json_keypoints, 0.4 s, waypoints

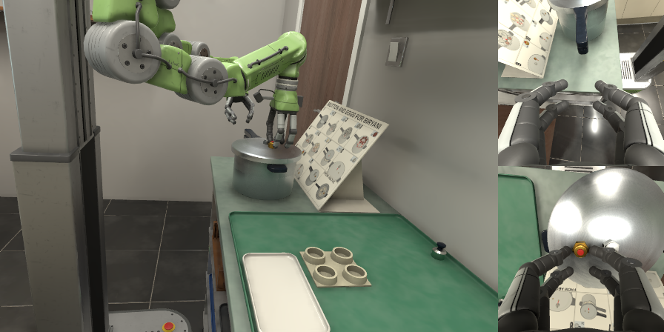R 446 43 171, 0 0 -100, -7 100 0, 27, tips 19 -22 147, 18 21 147, -18 21 146, -18 -20 147. L 403 443 152, 12 -66 -74, -99 -2 -14, 40, tips 18 28 147, 18 -28 147, -18 -28 146, -18 28 146. Base. Camera 163 -843 409, 21 92 -33, 98 -19 10
{"right": {"points": [446.9, 43.4, 291.0, 448.1, 19.6, 171.1, 444.7, 66.1, 171.0], "thumb": [18.6, -21.8, 146.8], "index": [18.4, 20.9, 146.6], "middle": [-18.4, 20.6, 146.4], "ring": [-18.4, -20.4, 146.7]}, "left": {"points": [388.8, 522.7, 240.8, 373.2, 442.7, 147.7, 432.6, 444.0, 156.0], "thumb": [18.3, 28.1, 146.8], "index": [18.4, -27.9, 147.0], "middle": [-18.4, -27.8, 146.5], "ring": [-18.4, 27.9, 146.4]}, "base": [0.0, 0.0, 0.000]}

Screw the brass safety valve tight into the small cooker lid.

{"right": {"points": [444.4, 50.0, 286.8, 450.6, 38.8, 166.8, 438.1, 61.5, 166.8], "thumb": [18.7, -16.5, 146.8], "index": [18.4, 16.1, 146.6], "middle": [-18.4, 15.7, 146.4], "ring": [-18.4, -15.0, 146.7]}, "left": {"points": [388.8, 522.7, 240.7, 373.2, 442.7, 147.7, 432.5, 443.9, 156.0], "index": [18.4, -27.7, 147.0], "middle": [-18.4, -27.9, 146.4], "ring": [-18.4, 28.0, 146.4]}, "base": [-0.1, 0.0, 0.000]}
